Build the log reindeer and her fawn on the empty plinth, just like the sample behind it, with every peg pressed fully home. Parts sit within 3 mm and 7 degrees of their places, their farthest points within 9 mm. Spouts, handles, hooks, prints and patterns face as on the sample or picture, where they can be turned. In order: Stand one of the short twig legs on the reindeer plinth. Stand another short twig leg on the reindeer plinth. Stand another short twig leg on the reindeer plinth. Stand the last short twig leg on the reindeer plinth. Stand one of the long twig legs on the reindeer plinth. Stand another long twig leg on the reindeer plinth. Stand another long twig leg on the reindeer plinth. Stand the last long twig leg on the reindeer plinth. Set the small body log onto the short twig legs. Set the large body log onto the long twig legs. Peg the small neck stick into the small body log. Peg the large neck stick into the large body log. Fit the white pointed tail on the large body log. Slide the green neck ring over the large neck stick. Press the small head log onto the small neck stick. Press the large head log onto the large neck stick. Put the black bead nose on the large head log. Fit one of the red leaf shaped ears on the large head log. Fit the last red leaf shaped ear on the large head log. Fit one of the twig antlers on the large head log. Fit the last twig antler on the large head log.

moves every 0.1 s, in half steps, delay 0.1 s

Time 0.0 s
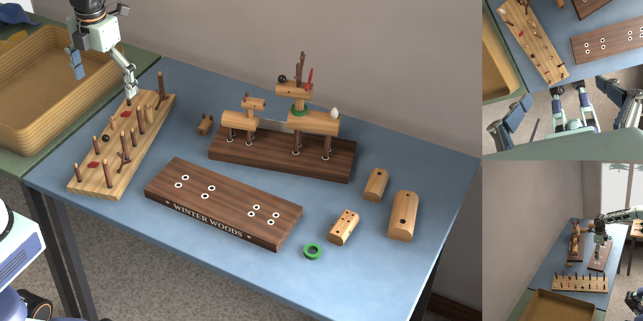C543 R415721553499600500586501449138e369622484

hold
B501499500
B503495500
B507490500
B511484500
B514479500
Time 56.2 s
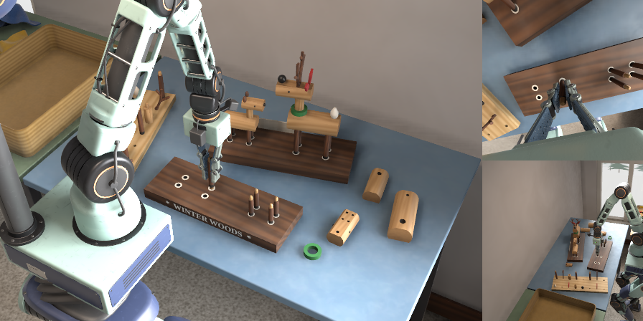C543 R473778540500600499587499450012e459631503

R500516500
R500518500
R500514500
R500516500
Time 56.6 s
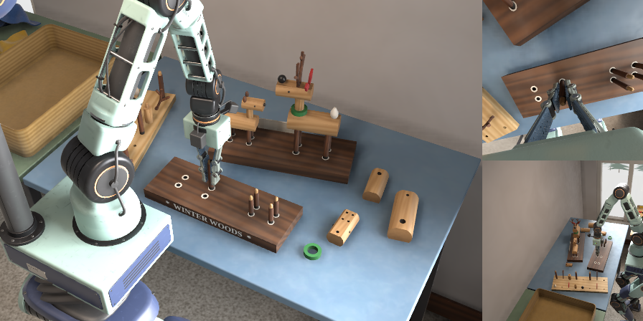C543 R473780540500600499587499450012e460632505

R500520500
hold
hold
hold
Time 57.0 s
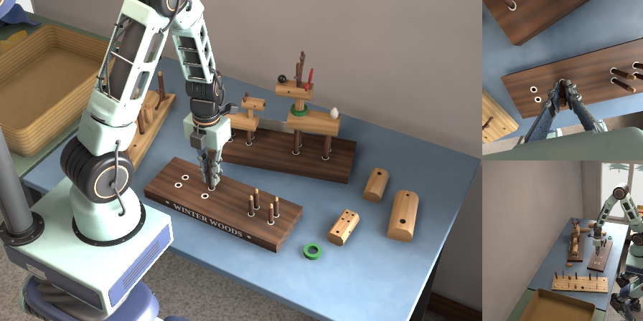C543 R473781540500600499587499450013e460633505

hold
R500508500
R500502500e507502497
R500500500
R500498500
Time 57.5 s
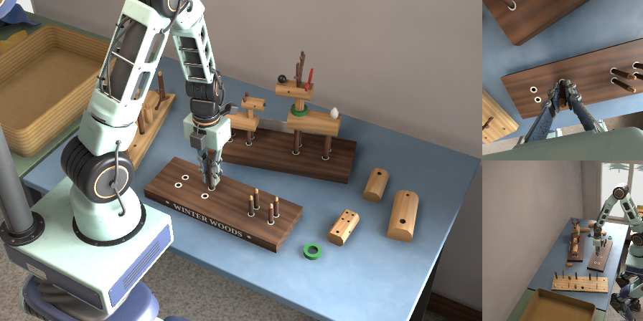C543 R473781540500600499587499450012e460633505

hold
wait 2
R500500500500500500517
hold
hold
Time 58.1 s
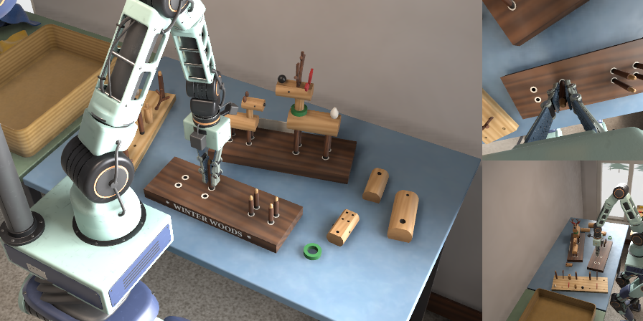C543 R473781540500600499587499450014e461633505

hold
hold
hold
R500476500
R501448498
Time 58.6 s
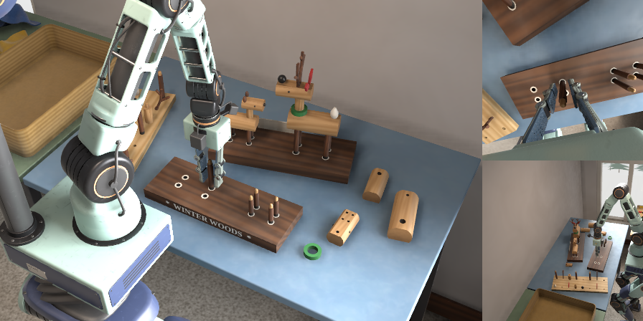C543 R473781540500600499587499450030e461633505

R501422498
R499408502
R481414511
R459428523
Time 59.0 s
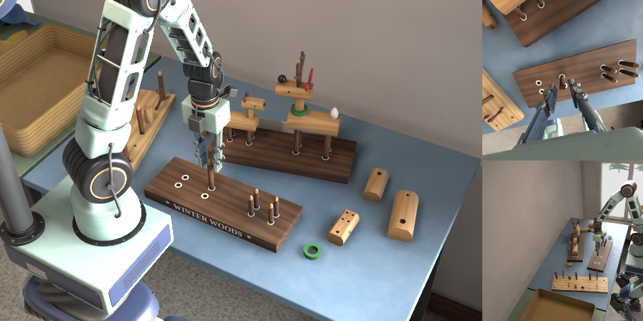C543 R473766540500600499587499450030e451625493

R434444536
R418460547
R406472554
R404482553499502502500
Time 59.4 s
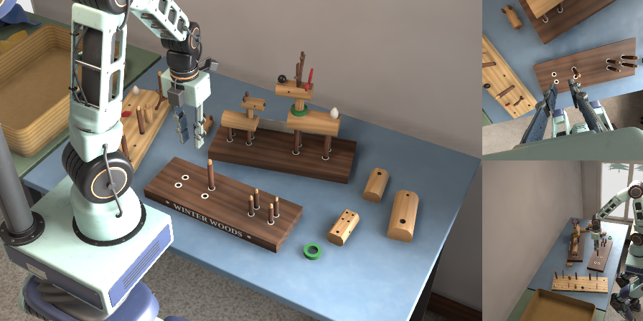C543 R460753547501600499587499450030e439622489

R404492553
R403500554502500501500
R403508554
R404516553
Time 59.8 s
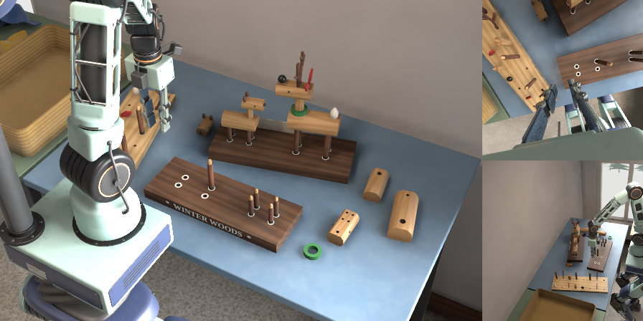C543 R439750558501600498586498450030e437623494

R408530550
R418542547502502504500
R443546533e511528561
R468546517e510524547
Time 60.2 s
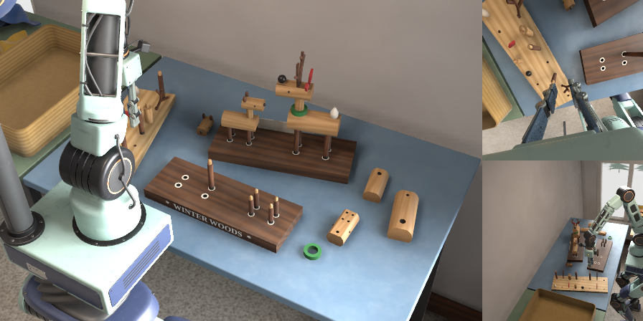C543 R419756569501600499586499449030e438627508

R487528506
R497510501
hold
hold
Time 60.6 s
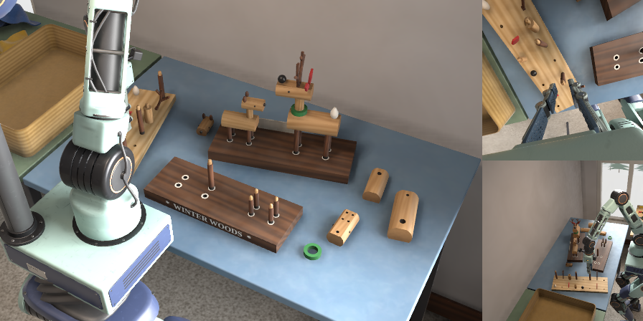C543 R415763571500600499586500449030e439631515

R503524499
R503550499
R502572501500498500500
R500580500
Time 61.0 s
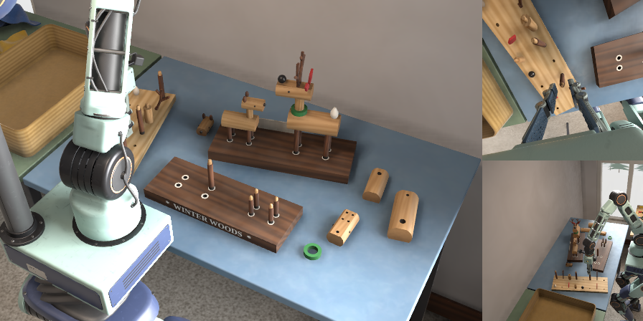C543 R416768571500600499586500449030e440633519

R498568499
R500544500
R501520498
R500506500
